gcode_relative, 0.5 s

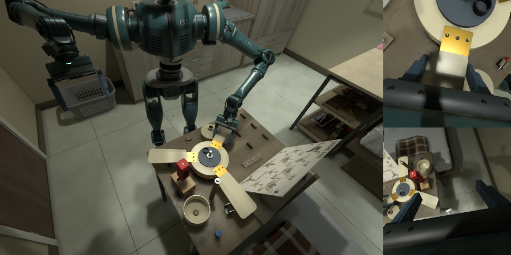R 473 -301 1238, 64 22 -74, 33 -94 1, 110. L 422 214 849, 37 -29 -88, -64 -76 -1, 75. Base. Camera 932 -88 1607, -62 16 -77, 21 98 4

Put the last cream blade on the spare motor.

T2 G91 G1 X0.0 Y0.0 Z0.0 A0.0 B0.0 C0.0 S86.7
